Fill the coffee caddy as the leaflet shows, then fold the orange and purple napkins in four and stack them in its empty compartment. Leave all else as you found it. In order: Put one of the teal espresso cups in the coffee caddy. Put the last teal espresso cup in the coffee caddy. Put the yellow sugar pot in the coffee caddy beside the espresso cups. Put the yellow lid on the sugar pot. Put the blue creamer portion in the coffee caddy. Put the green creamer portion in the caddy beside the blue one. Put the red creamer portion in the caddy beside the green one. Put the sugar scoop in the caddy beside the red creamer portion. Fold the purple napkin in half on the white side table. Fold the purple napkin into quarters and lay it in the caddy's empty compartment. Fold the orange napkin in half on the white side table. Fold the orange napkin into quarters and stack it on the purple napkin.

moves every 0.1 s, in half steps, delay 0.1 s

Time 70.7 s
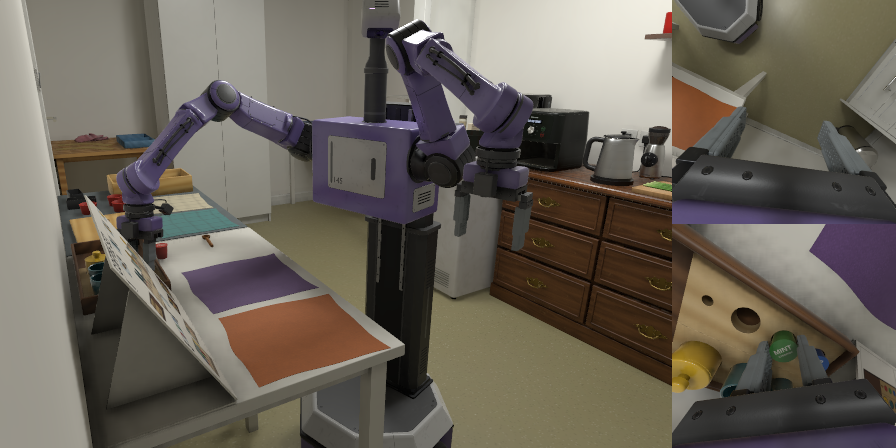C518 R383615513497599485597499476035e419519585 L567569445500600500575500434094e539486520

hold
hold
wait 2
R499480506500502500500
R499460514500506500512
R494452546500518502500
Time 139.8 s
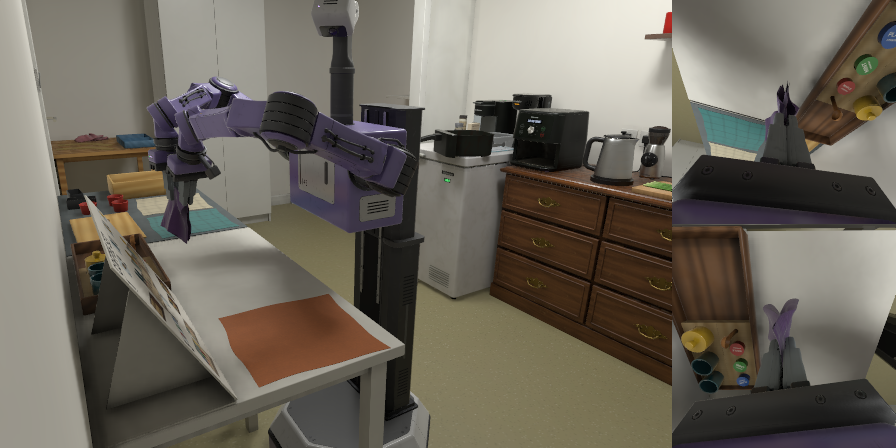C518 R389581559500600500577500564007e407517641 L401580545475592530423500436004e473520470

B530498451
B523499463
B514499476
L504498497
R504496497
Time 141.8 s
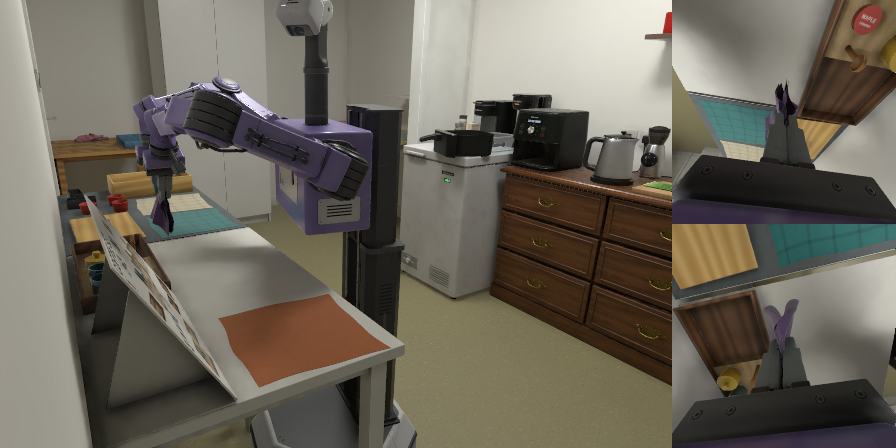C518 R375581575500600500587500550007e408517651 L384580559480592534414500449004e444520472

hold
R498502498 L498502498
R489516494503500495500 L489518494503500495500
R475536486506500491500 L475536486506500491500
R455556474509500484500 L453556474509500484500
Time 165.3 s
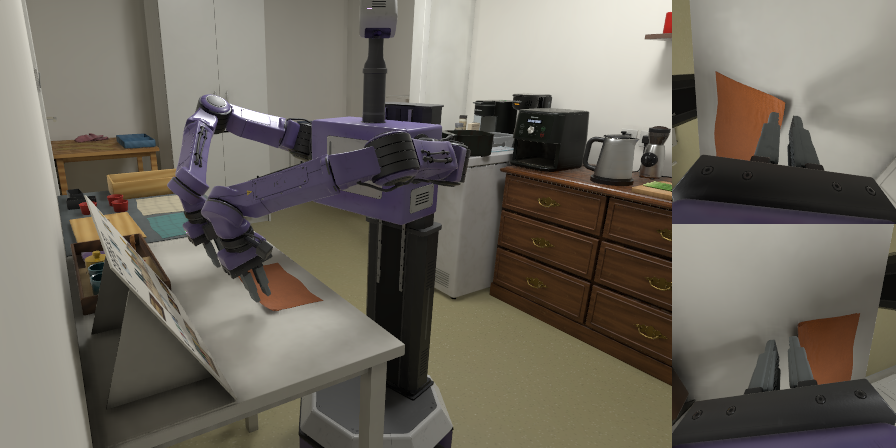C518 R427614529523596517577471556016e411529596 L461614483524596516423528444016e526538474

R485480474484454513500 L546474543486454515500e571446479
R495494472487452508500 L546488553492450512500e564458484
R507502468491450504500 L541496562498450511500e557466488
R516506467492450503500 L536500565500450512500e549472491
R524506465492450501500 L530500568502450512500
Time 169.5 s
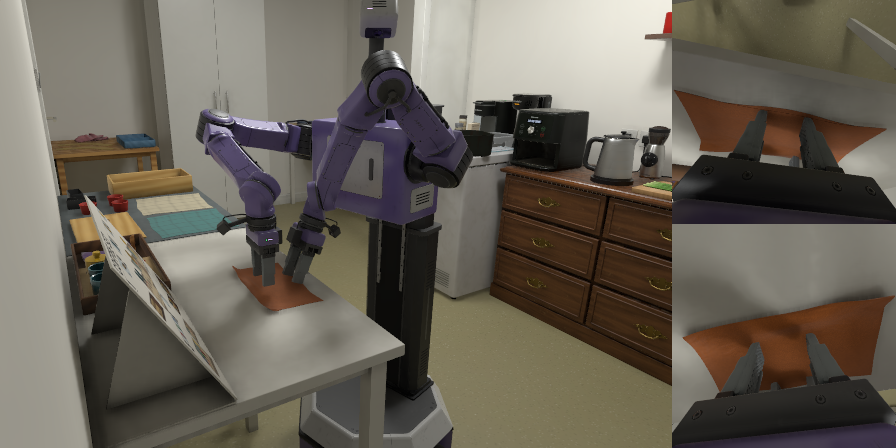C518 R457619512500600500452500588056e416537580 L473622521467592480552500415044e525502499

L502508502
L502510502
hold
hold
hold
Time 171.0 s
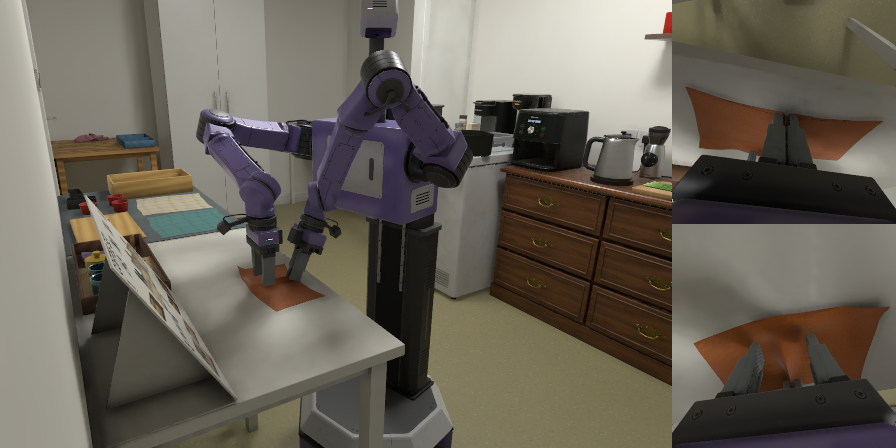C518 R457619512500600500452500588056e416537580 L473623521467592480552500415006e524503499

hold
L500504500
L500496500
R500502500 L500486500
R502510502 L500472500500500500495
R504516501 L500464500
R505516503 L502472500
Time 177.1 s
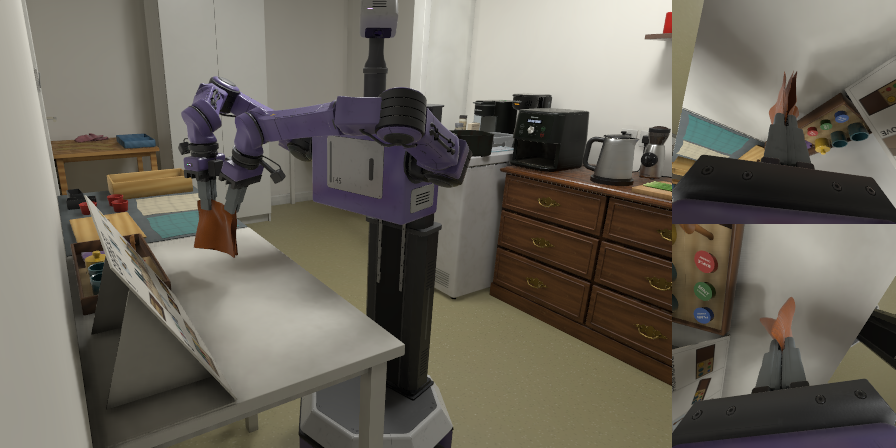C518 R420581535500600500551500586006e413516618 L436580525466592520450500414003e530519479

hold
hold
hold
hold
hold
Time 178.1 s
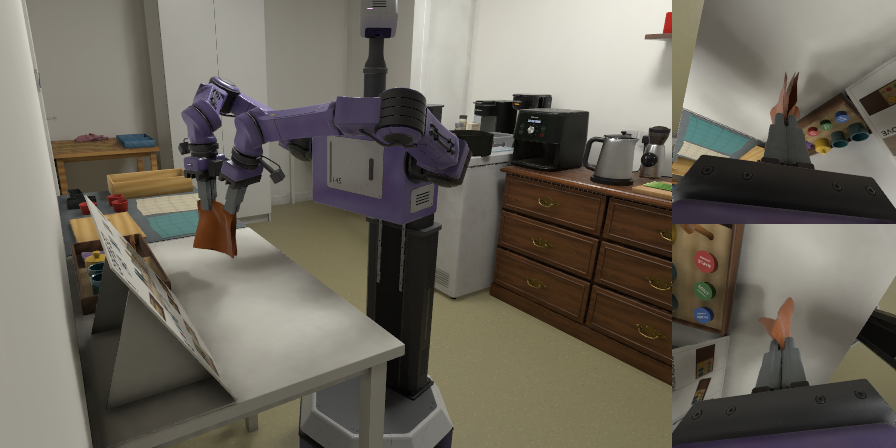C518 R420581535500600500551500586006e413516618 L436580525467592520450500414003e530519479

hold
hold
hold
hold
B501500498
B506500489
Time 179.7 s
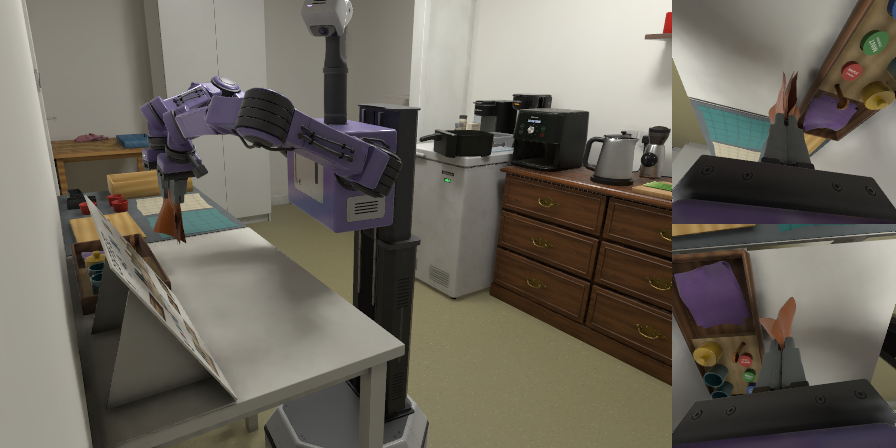C518 R383581565500600500580500559006e409516642 L394580550477592532420501440003e468519471

B523498458
R504498497 B514498474
L506496497 B506499490
R505496495 L505496495500498502500
hold
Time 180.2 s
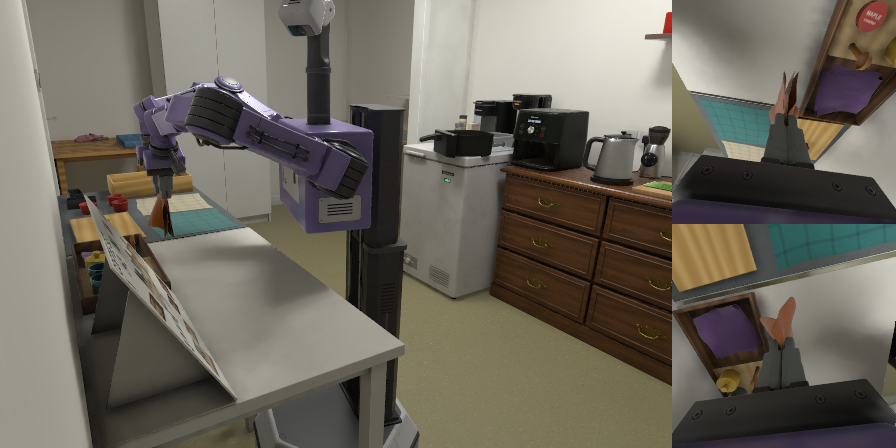C518 R375581576500600500587500550006e410516652 L385580560481592534413500450003e444519474

hold
R498502500500498500500
hold
hold
hold
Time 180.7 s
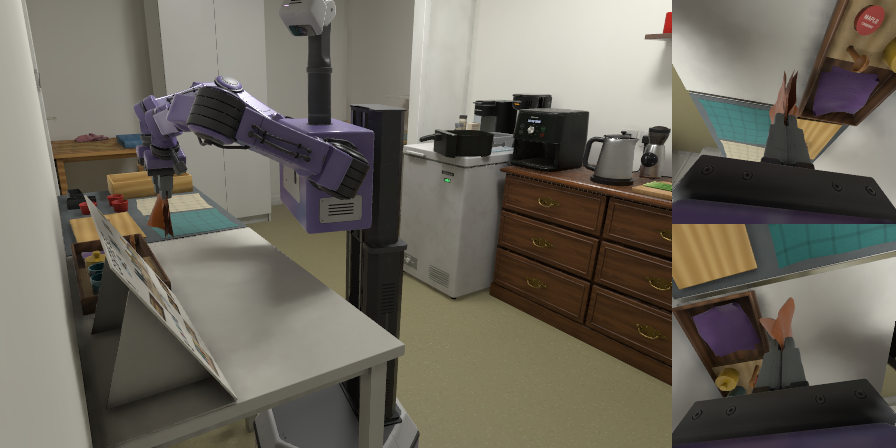C518 R376581575500600500586500551006e410516651 L385580559480592534414500449003e445519473

B500500500
hold
hold
hold
hold
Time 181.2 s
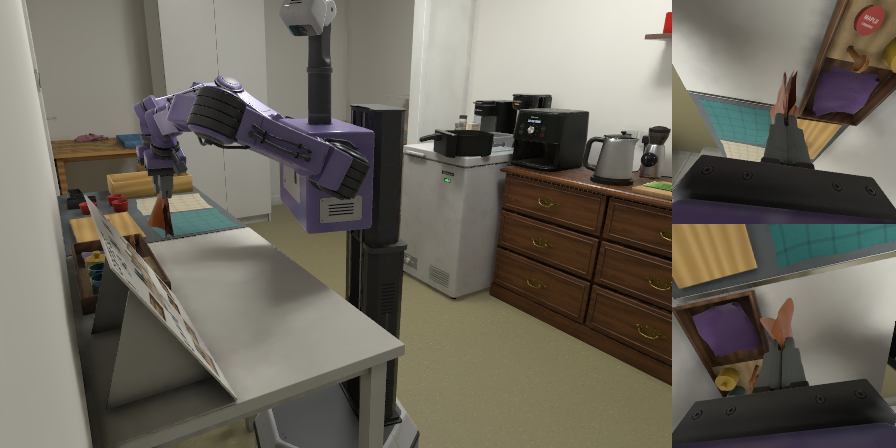C518 R376581575500600500586500551006e410516651 L385580559480592534414500449003e445519473

hold
hold
hold
R488516492503500495500 L488516492503500495500
R475534484506500491500 L475534484506500491500
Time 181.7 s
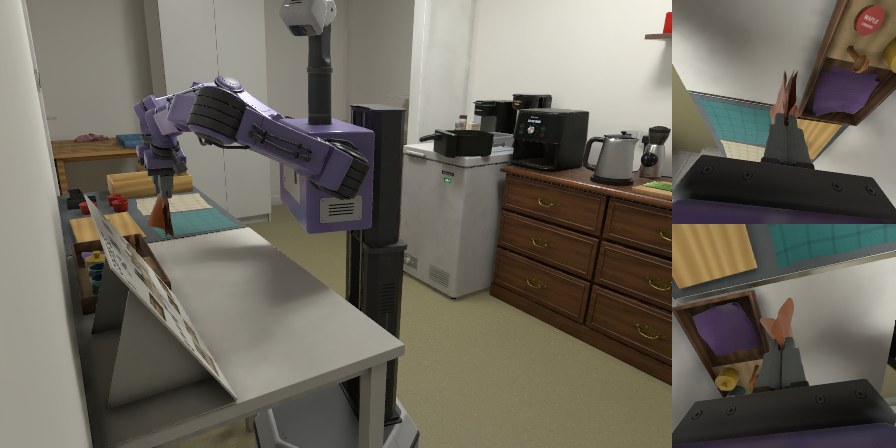C518 R376581575500600500586500551006e410516651 L385580559480592534414500449003e445519473

R452554472510500486500 L452556470510500486500
R434568461511500482500 L432568459513500481500
R421570453511500482500 L418570452513500481500e467584506
R414566448511500484500 L414566448511500484500e466582516
R416560448506500489500 L416560448508500488500e470574524
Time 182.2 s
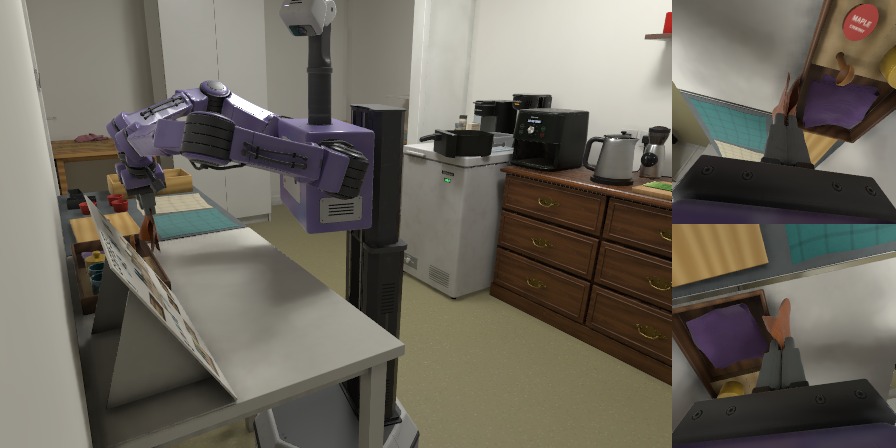C518 R364592569511599507585486551005e402520637 L374591553490591540415513449003e441529473

R420558451503500495500 L420558451503500495500e475562529
R427558454498500502500 L425558455498500502500e477554532
R429560458496500509500 L429558458496500509500
R434558459492500514500 L434558461492500514500
R436558463489500518500 L439556464491500518500
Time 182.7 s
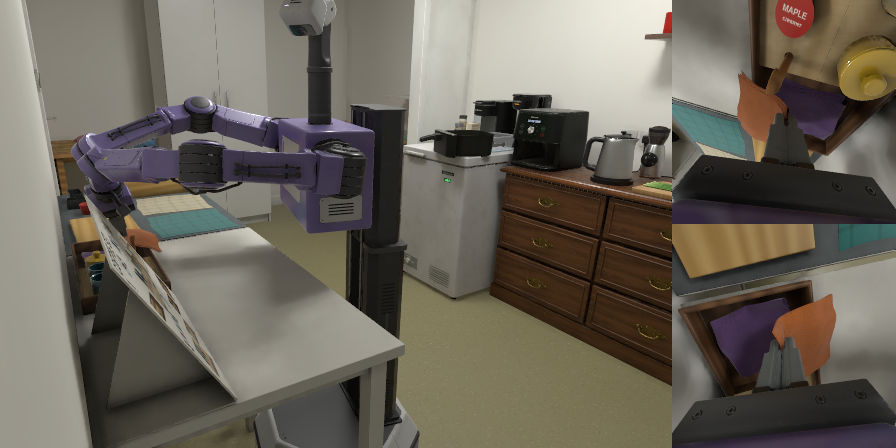C518 R349604559514599509585484550005e395531617 L358603543492591541415516450003e435543479

R441556466487500521500 L443554465487500521500
R448554469488500523500e495540485 L450554470487500521500
R455550476488500523500 L457548475487500521500
R464542480489500518525 L468542481489500518527
R477528488492500514500 L479526487
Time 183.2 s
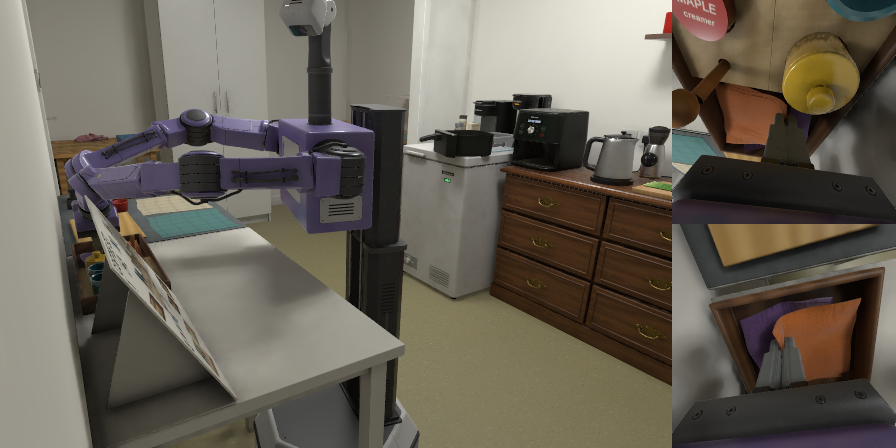C518 R338616553500600501586499551010e394540611 L347614537481592535414501449003e433549483

hold
L495504497
hold
R500500500
hold
hold
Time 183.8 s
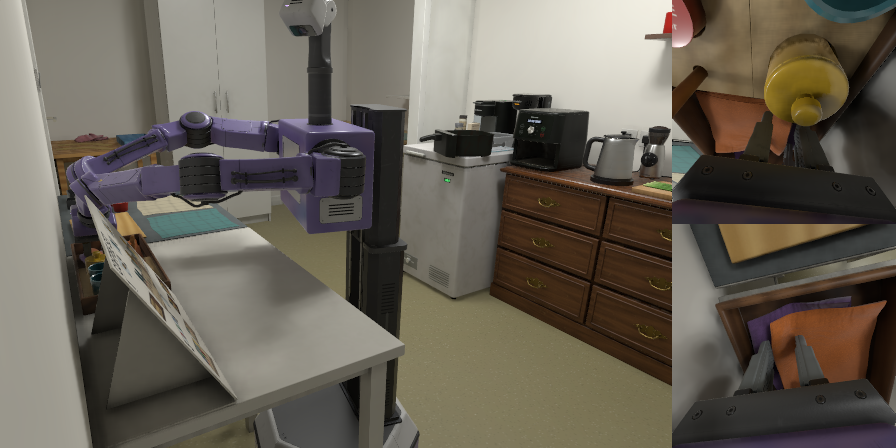C518 R336618552496600499586504551030e394542611 L345617536477592532414496449030e433550484

R495500495495500507500 L495500497496500509500
R488500492490500514500 L489500494491500516500
R482498489487500521500 L484500491487500521500
R482496489486500523500 L484494491488500523500
R486480492 L489480494491500516500
R495460497 L495460497e508476486
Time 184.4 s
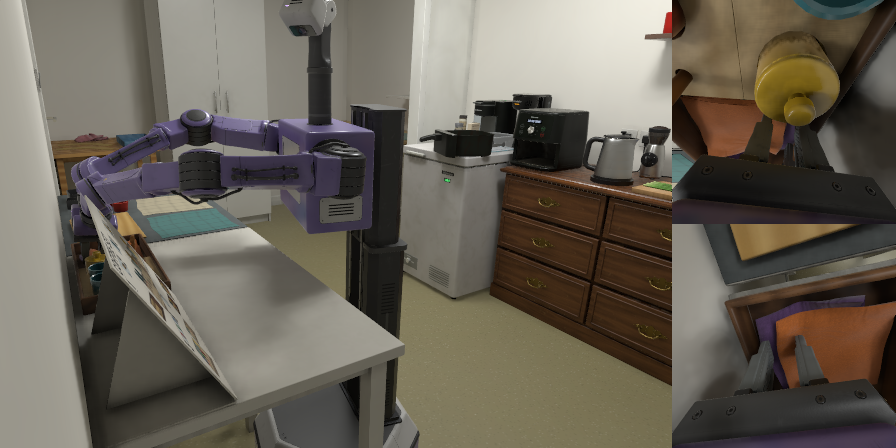C518 R333618550487599493585515550030e394540614 L343617534468591527415485450030e434548483

R507438505500500500500 L507438503498500502500
R521422513503500495500 L520422511503498495500
R541418523508500488500e511454528 L541416523506500489500
R557420535511500482500e512456534 L559420534509500480500
R571426546513500479500 L574428540504500475500
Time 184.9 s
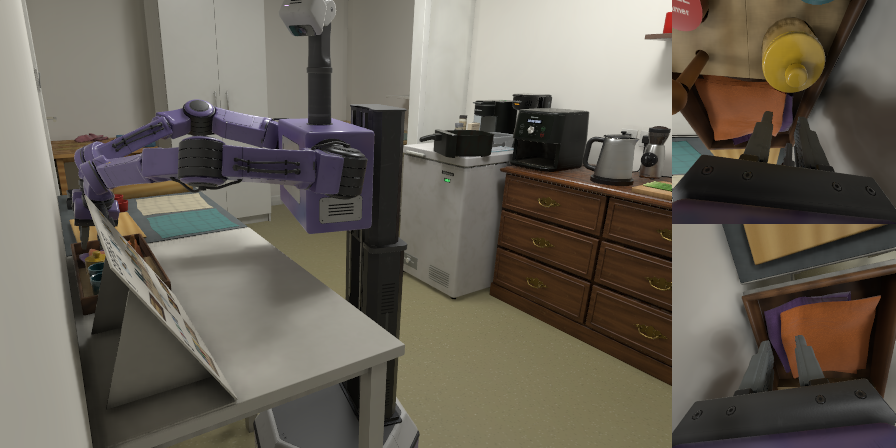C518 R335607551485599492585517550030e395532619 L345605535466590526415483450030e435540480

R577434555513500479520 L584438540497498470520
R584448560509500482500 L595452540488498470500e510450510
R589464565507500484500 L603466541485500472500
R595478564 L609482541479500475500
R597490564e532476588 L611494541478500480500
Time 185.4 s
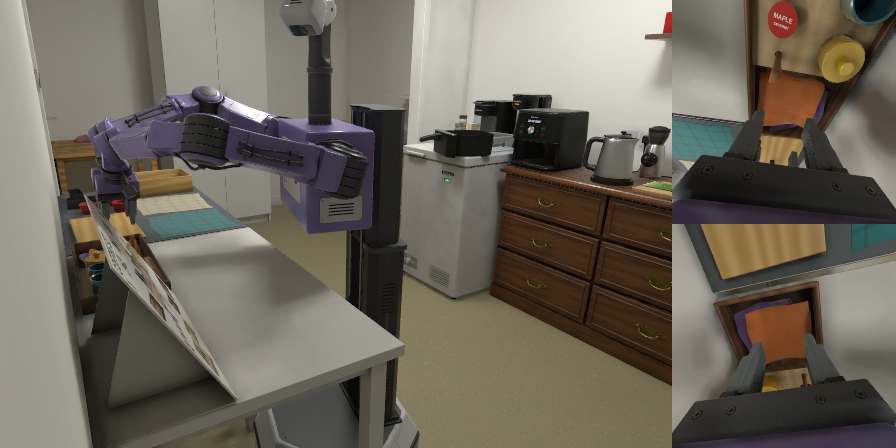C518 R351594562497600499586503551050e399523630 L362593543483596524414497449050e438530480

R599496564e535484591 L613500541474500482500
R597500564e536492589 L611504539474500482500
R584500558 L597504533475500484500
R567502547 L579506522477500484500
R542502531 L551504513482500489500
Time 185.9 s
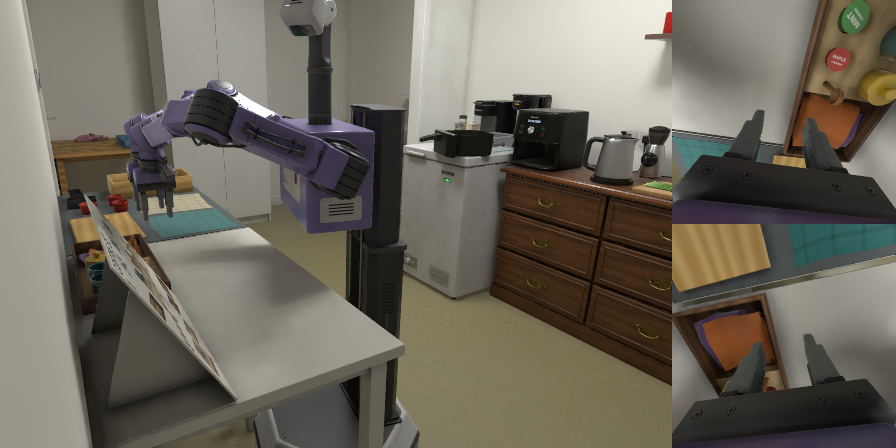C518 R370593574499600500586501551050e406519648 L383592551495600508414499449050e440520485

hold
hold
hold
hold
hold
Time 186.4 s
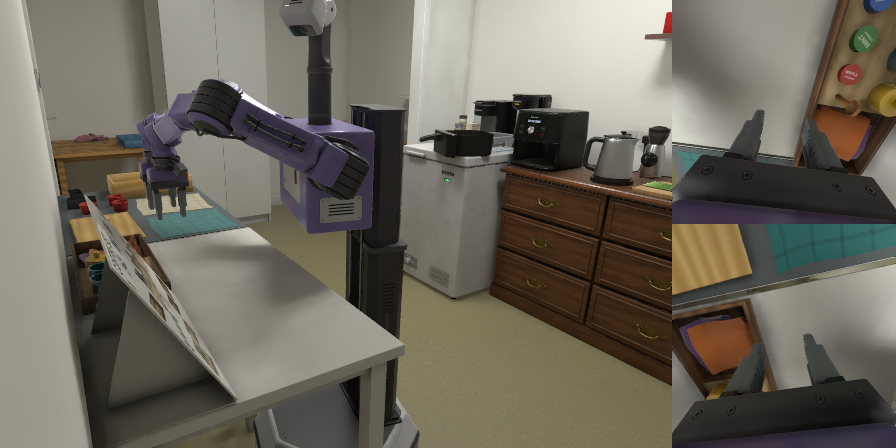C518 R375593578500600500586500551050e409519653 L390593553499600500414499449050e441517489

hold
hold
hold
hold
hold
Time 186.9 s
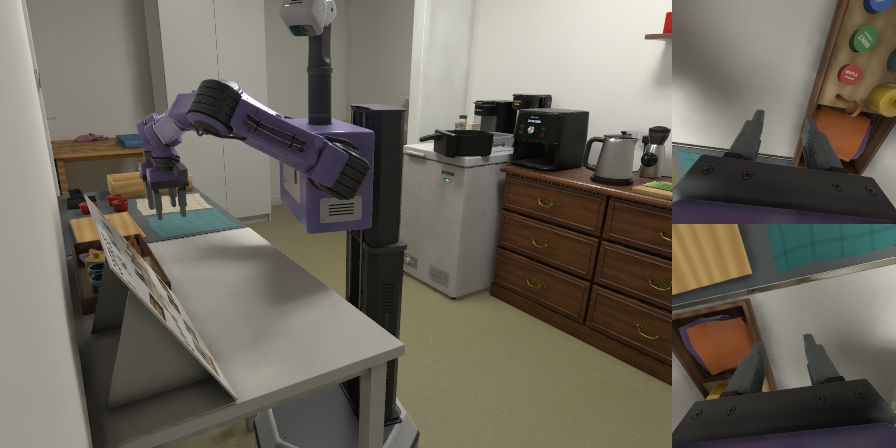C518 R375593578500600500586500551050e409519653 L390593553500600500414499449050e441517489

hold
hold
hold
hold
hold
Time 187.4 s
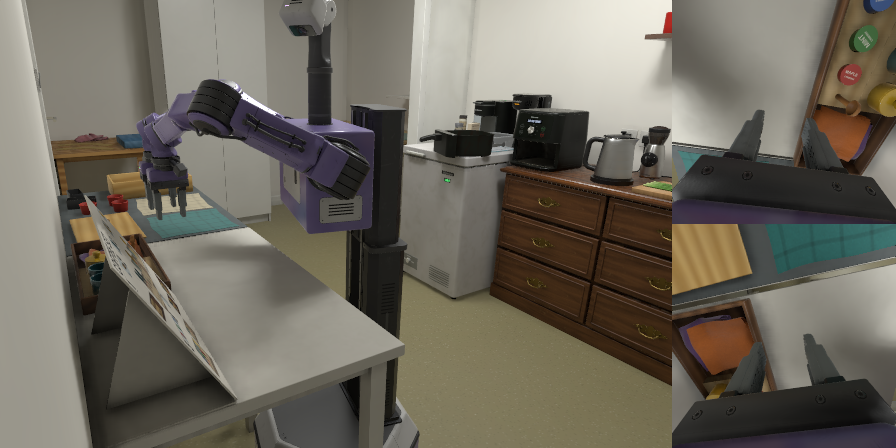C518 R375593578500600500586500551050e409519653 L390593553500600500414499449050e441517489

done
